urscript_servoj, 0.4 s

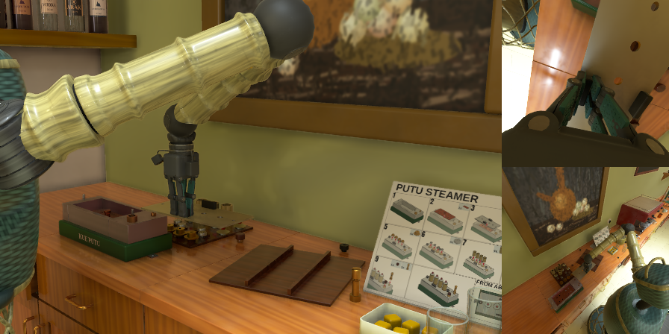R joints 121 36 55 127 -78 -64 -15, 559 -85 160, -1 0 -100, 100 10 -1, 11. Torso joints 727. Base. Camera -324 -1175 536, 71 68 -19, 69 -72 1
servoj([2.1065, 0.6304, 0.9570, 2.2227, -1.3596, -1.1125, -0.2603])
rq_move(229)
set_torso([0.727])
set_base([0.000, 0.000, 0.0000])

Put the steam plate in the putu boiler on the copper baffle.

servoj([2.0803, 0.4372, 1.0400, 2.1732, -1.3125, -1.0798, -0.1006])
rq_move(255)
set_base([0.000, 0.000, 0.0004])
